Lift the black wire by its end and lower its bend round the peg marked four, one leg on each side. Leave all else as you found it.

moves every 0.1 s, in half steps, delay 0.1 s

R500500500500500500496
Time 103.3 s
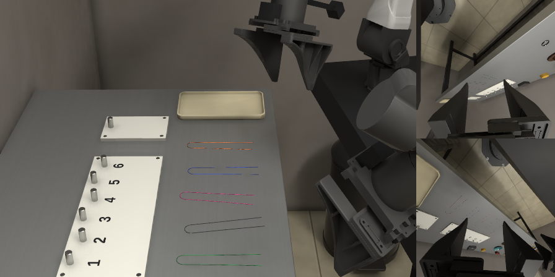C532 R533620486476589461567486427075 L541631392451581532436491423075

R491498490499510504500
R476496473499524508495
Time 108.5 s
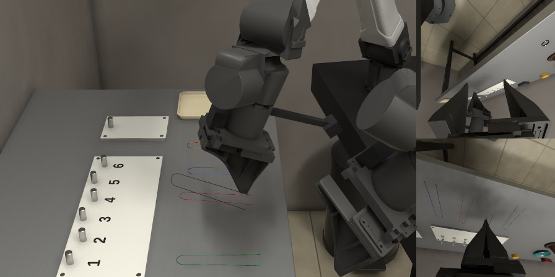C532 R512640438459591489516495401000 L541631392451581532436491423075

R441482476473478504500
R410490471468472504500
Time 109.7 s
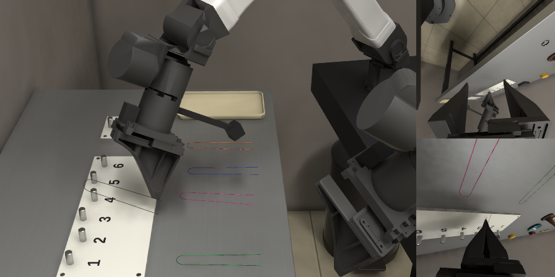C532 R478645444459579455533467412000 L541631392451581532436491423075

R490488530493492508500
R491476518493494508500
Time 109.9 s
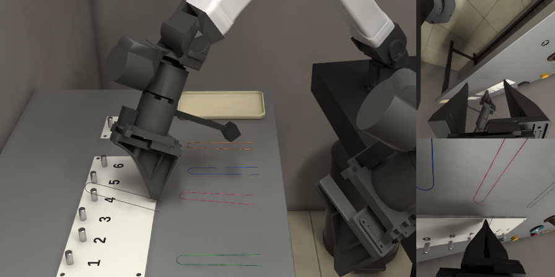C532 R477649449461579453534465413000 L541631392451581532436491423075

R493474512
hold
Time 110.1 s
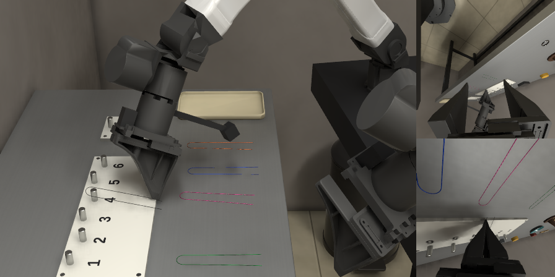C532 R477649450461579452535464413000 L541631392451581532436491423075

R492474510497498507500
hold
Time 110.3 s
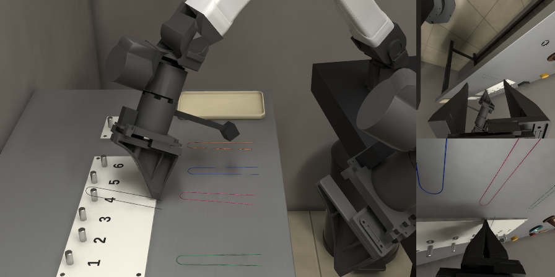C532 R477649450461578451535464414000 L541631392451581532436491423075

hold
R490474509498504506500
R490474509499512504500
R489474511499522502500
R487474510499530497500
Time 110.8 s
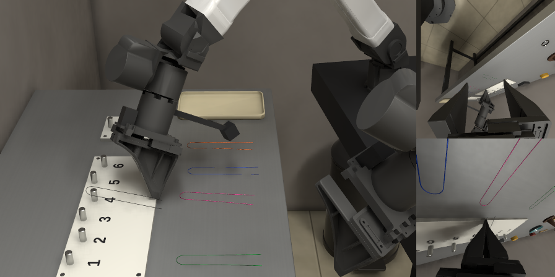C532 R477649450461578451535464414000 L541631392451581532436491423075

R496484511503530488500
R508498512505524476500
